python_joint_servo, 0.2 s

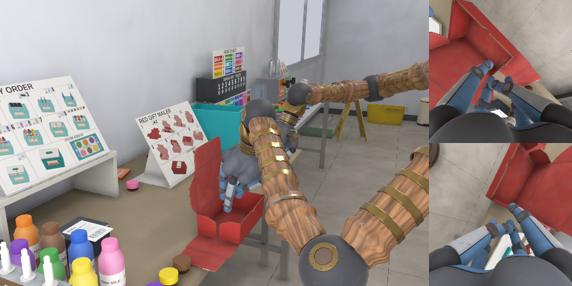R joints 56 73 -96 122 64 -68 79, 641 -117 902, 29 34 -89, 95 -24 22, 0, tips 0 27 159, 33 6 190, -1 36 191, -32 4 190. L joints 53 50 -79 122 52 -96 50, 644 125 909, 30 -25 -92, -95 6 -32, 0, tips 0 -26 162, 32 -5 189, -1 -35 190, -33 -3 189. Torso joints 301. Base. Camera 265 1083 1377, 40 -87 -29, -91 -42 0
right.servo_j([0.985, 1.268, -1.681, 2.130, 1.114, -1.195, 1.379])
right.gripper.move(0.000)
right.move_thumb(0.000, 0.027, 0.159)
right.move_index(0.033, 0.006, 0.190)
right.move_middle(-0.001, 0.036, 0.191)
right.move_ring(-0.032, 0.004, 0.190)
left.servo_j([0.919, 0.875, -1.377, 2.131, 0.902, -1.669, 0.866])
left.gripper.move(0.000)
left.move_thumb(0.000, -0.026, 0.162)
left.move_index(0.032, -0.005, 0.189)
left.move_middle(-0.001, -0.035, 0.190)
left.move_ring(-0.033, -0.003, 0.189)
torso.move(0.301)
base.move(0.000, 0.000, 0.000)

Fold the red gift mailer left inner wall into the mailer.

right.servo_j([0.913, 1.314, -1.690, 2.119, 1.107, -1.216, 1.301])
right.move_thumb(0.000, 0.029, 0.157)
right.move_middle(-0.001, 0.034, 0.190)
left.servo_j([0.972, 0.823, -1.346, 2.131, 0.923, -1.670, 0.939])
left.move_thumb(0.000, -0.027, 0.161)
left.move_middle(-0.001, -0.032, 0.190)
left.move_ring(-0.032, -0.003, 0.189)
